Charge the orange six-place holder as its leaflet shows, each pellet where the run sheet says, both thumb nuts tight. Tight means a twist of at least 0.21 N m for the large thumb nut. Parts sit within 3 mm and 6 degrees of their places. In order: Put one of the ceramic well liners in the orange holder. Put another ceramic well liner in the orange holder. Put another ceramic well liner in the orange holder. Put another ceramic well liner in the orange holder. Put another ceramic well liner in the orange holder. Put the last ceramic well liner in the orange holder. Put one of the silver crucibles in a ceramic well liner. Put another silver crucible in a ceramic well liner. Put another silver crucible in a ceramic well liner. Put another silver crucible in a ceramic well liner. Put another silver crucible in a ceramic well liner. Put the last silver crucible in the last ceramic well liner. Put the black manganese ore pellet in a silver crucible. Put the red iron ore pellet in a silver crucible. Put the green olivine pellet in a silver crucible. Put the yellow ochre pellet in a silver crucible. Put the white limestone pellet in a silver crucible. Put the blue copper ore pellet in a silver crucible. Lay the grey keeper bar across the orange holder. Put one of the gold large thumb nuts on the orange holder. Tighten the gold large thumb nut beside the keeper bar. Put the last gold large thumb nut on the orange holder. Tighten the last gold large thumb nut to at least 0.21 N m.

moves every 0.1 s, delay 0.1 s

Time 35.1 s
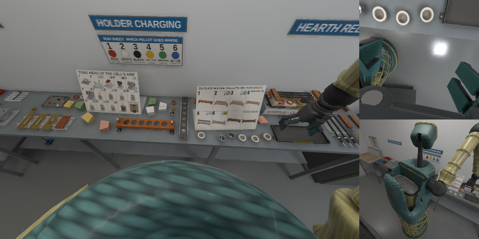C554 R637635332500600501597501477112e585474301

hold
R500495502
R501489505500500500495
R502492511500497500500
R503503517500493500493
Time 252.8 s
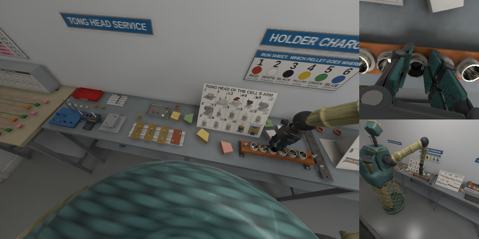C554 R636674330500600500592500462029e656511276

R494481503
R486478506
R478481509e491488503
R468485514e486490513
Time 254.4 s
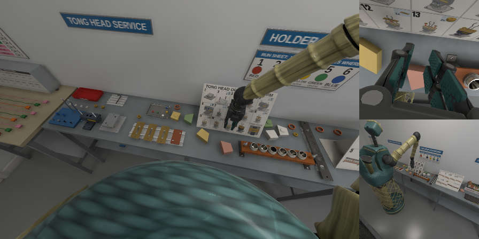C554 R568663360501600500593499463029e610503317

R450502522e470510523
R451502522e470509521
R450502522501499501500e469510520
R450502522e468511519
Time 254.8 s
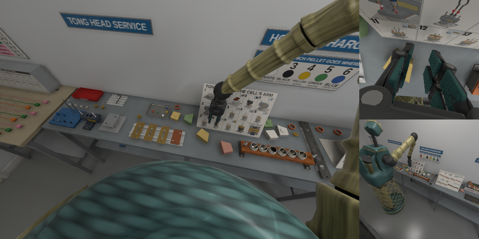C554 R549664368501600499593499464029e600506324

R449502522e467512519
R449501522e468513518
R449502522e468514517
R450502522501499500500e468515515
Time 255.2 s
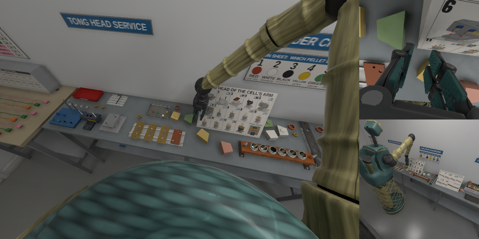C554 R525665379500600500594499465029e582514334

R450502521
R450502521
R449502521500499501500e468519513
R450502522e470521512
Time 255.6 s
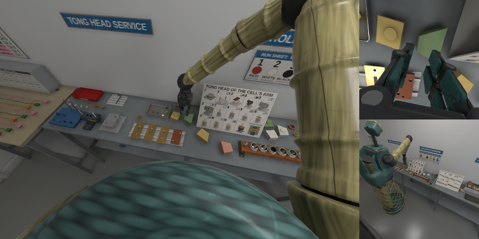C554 R503666389501600500594499466029e568521341

R451502522e468520511
R450502522501499500500e466521510
R449502521e464523509
R449503521e464524507
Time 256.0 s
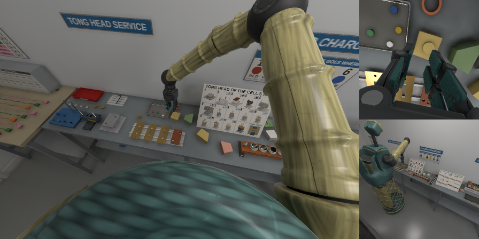C554 R482667398501600499594499467029e553531345

R450505521e463526506
R450508521501499501500e465531506
R453510520e473539507
R461513517e479542507
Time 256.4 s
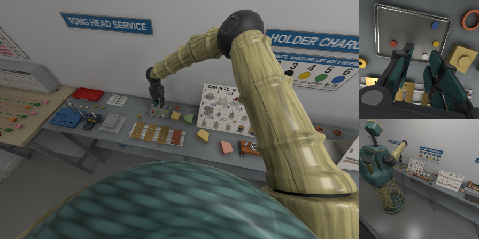C554 R460670407500600499595499468029e539545348

R470516513e486542506
R480517508e491534504
R490517505e497525502
R497511502e500515502
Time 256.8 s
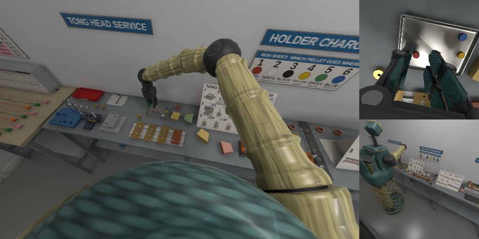C554 R451677412500600500595500468029e534560350

hold
hold
R500499500
R499501500500499500500
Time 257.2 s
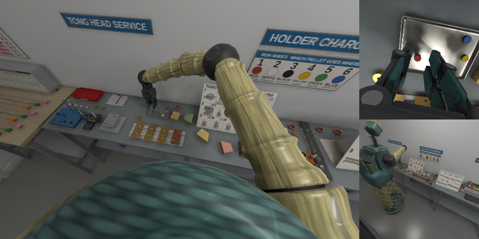C554 R451678412500600500595500468029e534562350

R499509501500498500500
R500518501500497500500
R500522500500496500500
R500522500500497500500e503523501
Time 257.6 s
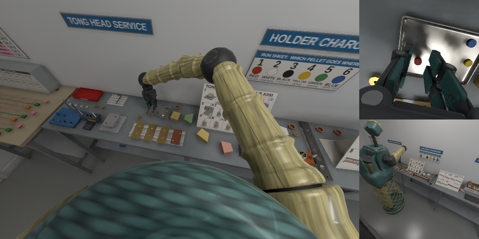C554 R451683412500600500596500471029e533565350

R500518500e505524502
R501514500e503517501
R500506500e501507501
Re501503501
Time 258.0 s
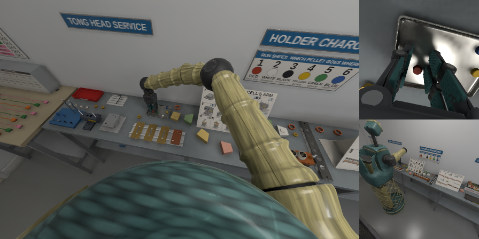C554 R451689412500600500596500473028e534573350

hold
R500501500500500500484
hold
hold
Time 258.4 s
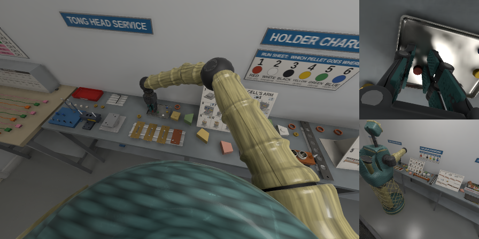C554 R451689412500600500596500473015e534573350

R500500500
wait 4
R501500500
hold
hold
hold
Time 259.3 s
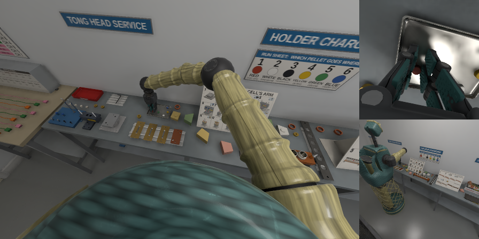C554 R451689412500600500596500473015e534573351

R501490500
R503479499
R508472497e514476501
R513473493e520475501
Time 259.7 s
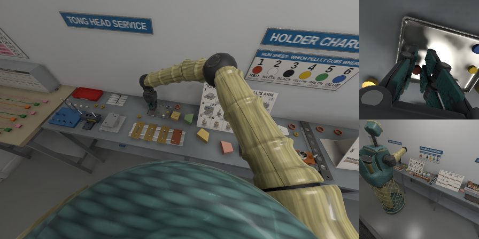C554 R452682411500600500596500473015e538567351

R519474491e525474501
R525477488
R532480486
R537483483e538472497
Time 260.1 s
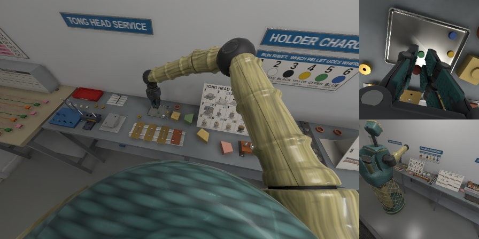C554 R463672406500600501596500473015e549554351

R542486480e541474496
R546489478e543475494
R549492477e544476492
R549494477e543480491
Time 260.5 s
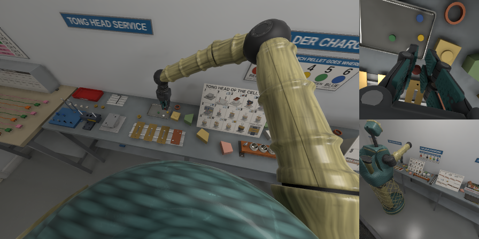C554 R482668397500600501596500473015e567543348

R549495477e542481489
R549496476e540482488
R549495476e540482486
R549496476e540484485
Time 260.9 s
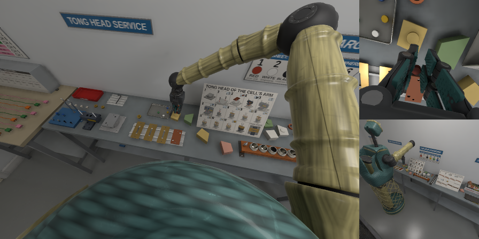C554 R503665387500600501596501473015e585534342

R548496477e538487484
R549496477e541486481
R549496476e539487480
R549496476e539487478
